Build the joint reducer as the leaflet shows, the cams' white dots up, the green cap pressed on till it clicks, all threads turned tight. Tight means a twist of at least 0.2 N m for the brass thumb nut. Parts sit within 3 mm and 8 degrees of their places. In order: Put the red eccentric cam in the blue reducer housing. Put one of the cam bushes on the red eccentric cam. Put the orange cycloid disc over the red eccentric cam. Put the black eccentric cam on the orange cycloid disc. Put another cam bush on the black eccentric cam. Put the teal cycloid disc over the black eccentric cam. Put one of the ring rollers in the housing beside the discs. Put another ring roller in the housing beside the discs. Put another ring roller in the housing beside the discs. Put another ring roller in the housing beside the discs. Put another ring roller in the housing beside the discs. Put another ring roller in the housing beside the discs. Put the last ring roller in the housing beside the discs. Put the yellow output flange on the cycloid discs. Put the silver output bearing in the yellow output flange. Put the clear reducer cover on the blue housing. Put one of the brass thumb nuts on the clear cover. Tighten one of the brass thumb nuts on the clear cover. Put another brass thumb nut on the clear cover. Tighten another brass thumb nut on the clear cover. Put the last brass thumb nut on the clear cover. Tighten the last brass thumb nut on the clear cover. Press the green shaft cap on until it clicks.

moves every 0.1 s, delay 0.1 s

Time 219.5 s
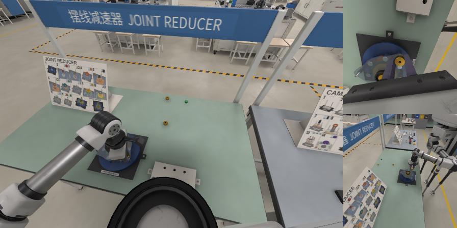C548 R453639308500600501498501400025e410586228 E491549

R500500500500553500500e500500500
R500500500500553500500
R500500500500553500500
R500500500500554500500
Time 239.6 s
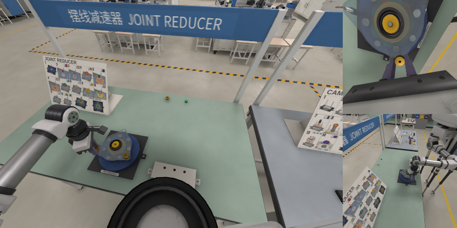C548 R418638314501600500523500403024e411582225 E491549

R501500499500557500500
R501500499500557500500e500500499
R500500499500558500500
R500500499500558500500
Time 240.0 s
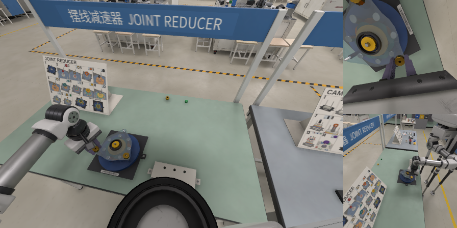C548 R418638315501600500444500417024e411581225 E491549

R500500498500558500500
R500500498500557500500
R500500498500557500500
R500500498500558500500
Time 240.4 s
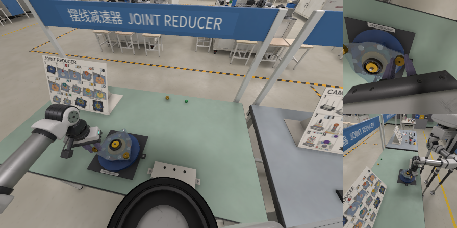C548 R418638315501600500401501486024e411580225 E491549

R500500498500558500500
R500500498500557500500
R499500498500557500500
R499500498500558500500
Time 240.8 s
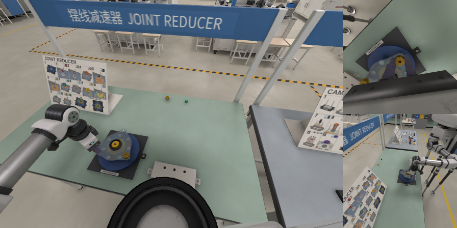C548 R418638315501600500430500572024e411579225 E491549

R499500499500558500500
R499500499500557500500
R499500499500557500500
R499500499500557500500
